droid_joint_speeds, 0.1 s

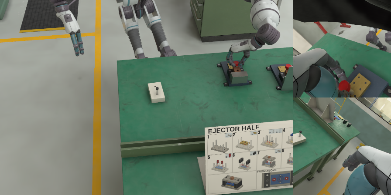R joints 55 143 -34 112 -32 34 160, 541 -606 264, 0 0 -100, 100 0 0, 119, tips 21 -14 152, 30 130 154, 6 130 155. L joints 133 34 -96 65 133 -94 -96, 828 180 85, 0 -2 -100, 60 80 -1, 17, tips 23 -40 153, 33 -82 156, 8 -72 153. Torso joints 268. Base. Camera 1982 -800 1326, -65 25 -72, 39 92 -2

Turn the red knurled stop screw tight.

[-0.01, 0.00, 0.00, 0.00, 0.00, -0.01, 0.01, 0.00, 0.000, 0.000, 0.000, 0.000, 0.000, 0.000, 0.000, 0.000, 0.000, 0.05, -0.29, -0.11, -0.26, -0.17, -0.62, -1.08, 0.98, 0.000, 0.000, 0.000, 0.000, 0.000, 0.000, 0.000, 0.000, 0.000, 0.002, 0.000, 0.000, 0.00]
